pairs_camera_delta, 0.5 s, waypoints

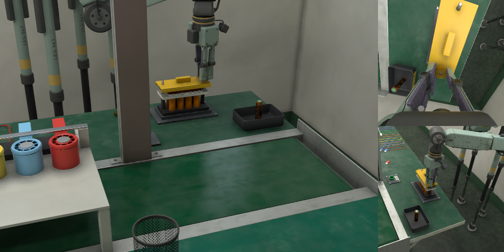R 42 -160 1452, 0 89 45, -55 -37 75, 23. Camera 633, 1 -89 -45

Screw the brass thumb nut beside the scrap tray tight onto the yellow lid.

position x=+1 y=+0 z=+1 rotation rx=-0.4 ry=+60.7 rz=+30.5 grip=-8
